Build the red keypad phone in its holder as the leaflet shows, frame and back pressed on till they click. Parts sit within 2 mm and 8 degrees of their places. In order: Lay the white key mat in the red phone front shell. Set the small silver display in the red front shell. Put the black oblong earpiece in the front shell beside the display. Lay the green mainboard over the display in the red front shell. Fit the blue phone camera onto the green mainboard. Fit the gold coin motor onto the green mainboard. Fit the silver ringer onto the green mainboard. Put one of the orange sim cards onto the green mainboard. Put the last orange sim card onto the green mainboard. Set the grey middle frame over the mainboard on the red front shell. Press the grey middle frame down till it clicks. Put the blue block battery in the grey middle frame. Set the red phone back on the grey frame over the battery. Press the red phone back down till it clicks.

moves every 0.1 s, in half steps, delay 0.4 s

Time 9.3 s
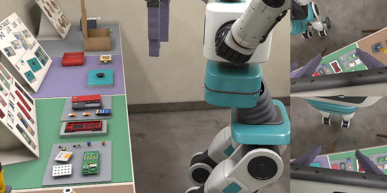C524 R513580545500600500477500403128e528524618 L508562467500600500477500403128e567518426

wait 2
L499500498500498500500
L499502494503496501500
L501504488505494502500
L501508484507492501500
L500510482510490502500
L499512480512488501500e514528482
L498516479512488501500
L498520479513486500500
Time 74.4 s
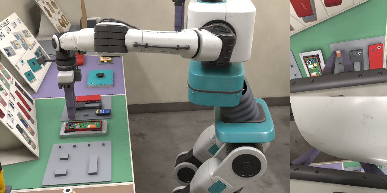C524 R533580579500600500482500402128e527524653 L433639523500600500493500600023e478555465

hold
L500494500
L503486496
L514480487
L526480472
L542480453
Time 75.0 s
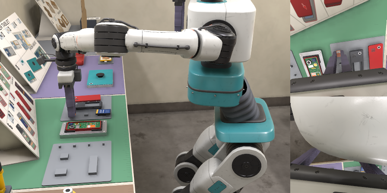C524 R533580579500600500482500402128e527524653 L433639523500600500493500600015e478555465

L557484439500498500500
L563490434
L563496436
L549502450
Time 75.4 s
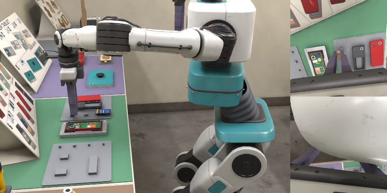C524 R533580579500600500482500402128e527524653 L437635519500600500493500600015e480553461

L534508466
L518512482
L504510494
L500506500
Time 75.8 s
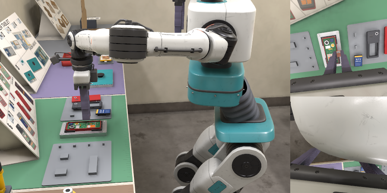C524 R533580579500600500482500402128e527525653 L451633505499600500492500600015e489552443

hold
L500502500
hold
hold
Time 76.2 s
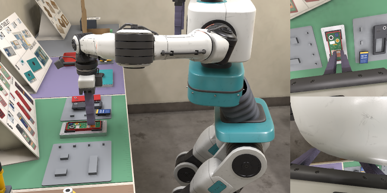C524 R533580579500600500482500402128e527525653 L454635501499600500492500600015e493553438

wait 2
L500500500499500498500
hold
L500502500
hold
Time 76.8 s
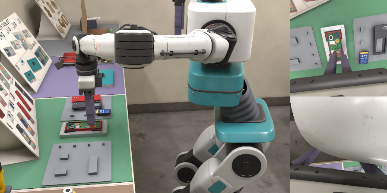C524 R533580579500600500482500402128e527524653 L454636501500600500492500600015e493554439

hold
hold
hold
L500498500
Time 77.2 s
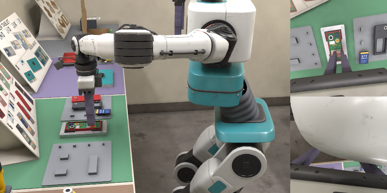C524 R533580579500600500482500402128e527524653 L454636501501600499492501600015e492554439

hold
L500498500498500501500
L500500500
L500502500
hold
L500502500
hold
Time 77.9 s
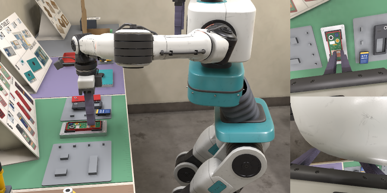C524 R533580579500600500482500402128e527524653 L454635501500600499492501600015e492553439

hold
L500500500e501490502
L500498500e501490502
Le499498503
L500500500497500499500
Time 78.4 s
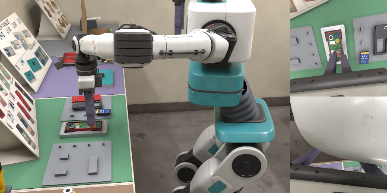C524 R533580579500600500482500402128e527524653 L454636501500600499492501600015e492553439

hold
hold
L500502500
hold
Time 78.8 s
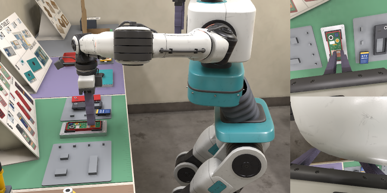C524 R533580579500600500482500402128e527525653 L454636501500600498492502600015e492552440

hold
L500500500500500500505
hold
hold
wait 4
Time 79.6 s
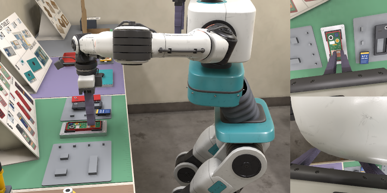C524 R533580579500600500482500402128e527525653 L454636501501600497492503600015e492552440

hold
L500494500
L499488503500500500538
L495484518
L490486538
L484488563502500499500
L481490580
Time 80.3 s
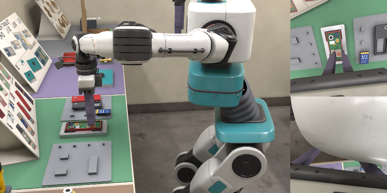C524 R533580579500600500482500402128e527525653 L454635501501600497492503600020e492552440

L478494588503500501500
L478500588
L478506588503502501500
L479510586504502500500
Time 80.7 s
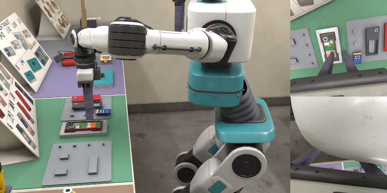C524 R533580579500600500482500402128e527525653 L452632507501600498492503600035e487550447

L482512569
L487514546e489502541
L493512523
L499510507
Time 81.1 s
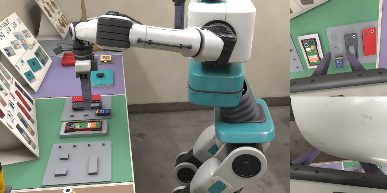C524 R533580579500600500482500402128e527525653 L447632529501600499492501600058e479551464

L500508500
hold
hold
hold
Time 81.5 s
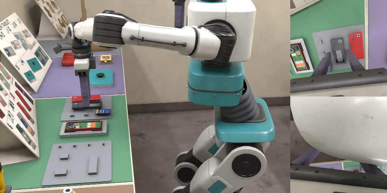C524 R533580579500600500482500402128e527524653 L445635540501600500493500600058e476552474

L499506498
L499514498498498501500
L500514500
L500508500
L500504500
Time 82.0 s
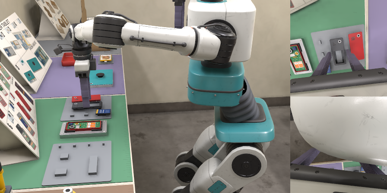C524 R533580579500600500482500402128e527524653 L445636540501600501493500600058e476552474

hold
hold
hold
L500500500500500500490
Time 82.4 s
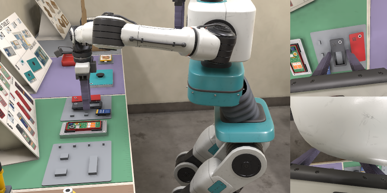C524 R533580579500600500482500402128e527524653 L444638540500600500492500600058e476553474

hold
hold
hold
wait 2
L500490500
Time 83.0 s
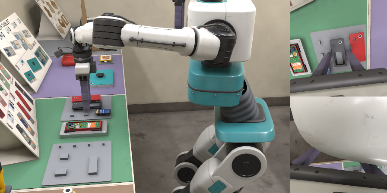C524 R533580579500600500482500402128e527524653 L444638540500600500492500600051e476553474

L501480497
L502480481
L503484461
L505486433
L506486412
